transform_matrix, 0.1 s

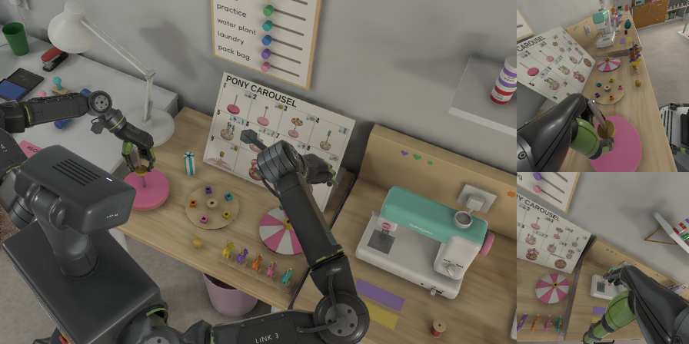R 484 -129 360, 0 0 -100, 100 0 0, 96, tips 15 -12 123, 21 106 124, 4 106 125, -13 107 122, -28 104 102. L 368 370 77, -25 -27 -93, -74 68 0, 20, tips 15 -22 124, 14 -69 125, 6 -44 64, -10 -42 57, -22 -41 52. Base. Camera -104 -564 1329, 45 43 -78, 72 -69 3
right matrix: 0.001 1.000 -0.002 0.484 1.000 -0.001 -0.002 -0.129 -0.002 -0.002 -1.000 0.360; gripper: 0.096; thumb: 0.015 -0.012 0.123; index: 0.021 0.106 0.124; middle: 0.004 0.106 0.125; ring: -0.013 0.107 0.122; little: -0.028 0.104 0.102
left matrix: -0.629 -0.737 -0.247 0.368 -0.685 0.675 -0.273 0.370 0.368 -0.003 -0.930 0.077; gripper: 0.020; thumb: 0.015 -0.022 0.124; index: 0.014 -0.069 0.125; middle: 0.006 -0.044 0.064; ring: -0.010 -0.042 0.057; little: -0.022 -0.041 0.052
base: 0.000 0.000 0.000

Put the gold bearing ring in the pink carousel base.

right matrix: 0.001 1.000 -0.002 0.484 1.000 -0.001 -0.001 -0.129 -0.001 -0.002 -1.000 0.360
left matrix: -0.629 -0.738 -0.243 0.369 -0.687 0.675 -0.269 0.370 0.363 -0.002 -0.932 0.040; gripper: 0.005; thumb: 0.016 -0.030 0.123; index: 0.016 -0.062 0.124; middle: 0.006 -0.044 0.065; ring: -0.011 -0.042 0.057; little: -0.021 -0.040 0.052
